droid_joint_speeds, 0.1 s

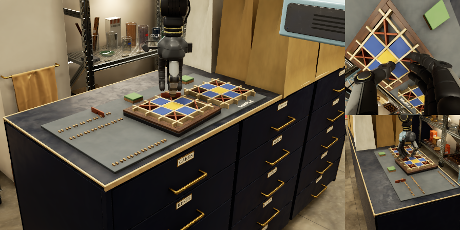R joints -18 59 -19 111 56 23 -3, 628 31 90, -4 4 -100, 72 -69 -6, 36, tips 0 -31 176, 30 28 178, 0 28 178, -30 28 178. Torso joints 827. Base. Camera -177 997 574, 58 -70 -42, -76 -64 2

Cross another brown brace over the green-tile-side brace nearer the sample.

[0.02, 0.00, 0.03, 0.02, 0.02, -0.03, -0.03, 0.77, 0.000, 0.000, 0.000, 0.000, 0.000, 0.000, 0.000, 0.000, 0.000, 0.000, 0.000, 0.000, 0.000, 0.000, 0.000, 0.00]
